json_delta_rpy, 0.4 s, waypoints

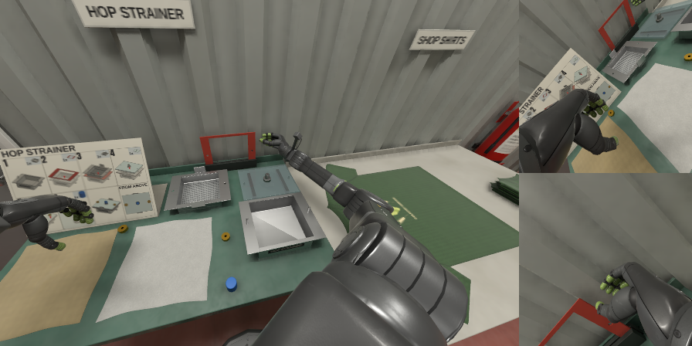R 588 -589 164, 90 45 -1, 45 -90 0, 24, tips 15 27 124, 21 66 125, 4 66 125, -12 67 122, -28 69 109. L 530 102 192, 0 0 -100, -65 76 0, 53, tips 15 -13 124, 21 -81 125, 4 -81 125, -12 -82 122, -27 -84 109. Base. Head -43 39. Camera 63 -61 568, 55 -53 -64, -69 -73 1

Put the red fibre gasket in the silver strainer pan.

{"right": {"position": {"x": 27.2, "y": 38.0, "z": -1.1}, "rotation": {"roll": 0.0, "pitch": -0.6, "yaw": 0.5}, "thumb": {"thumb_x": 0.1, "thumb_y": -0.3, "thumb_z": 0.1}, "index": {"index_x": 0.0, "index_y": 0.2, "index_z": 0.0}, "middle": {"middle_x": 0.0, "middle_y": -0.4, "middle_z": -0.5}, "ring": {"ring_x": 0.0, "ring_y": 0.5, "ring_z": 0.0}, "little": {"little_x": 0.1, "little_y": -0.1, "little_z": 0.0}}, "left": {"position": {"x": 0.3, "y": 0.2, "z": -0.2}, "thumb": {"thumb_x": 0.1, "thumb_y": 0.3, "thumb_z": 0.0}, "index": {"index_x": 0.0, "index_y": -0.2, "index_z": -0.4}, "middle": {"middle_x": 0.0, "middle_y": -0.2, "middle_z": 0.0}, "ring": {"ring_x": 0.0, "ring_y": 0.2, "ring_z": 0.0}, "little": {"little_x": -0.3, "little_y": 0.3, "little_z": 0.0}}, "base": {"forward": 0.0, "left": -0.1, "turn_left": 0.0}, "head": {"pan": 0.1, "tilt": 0.0}}
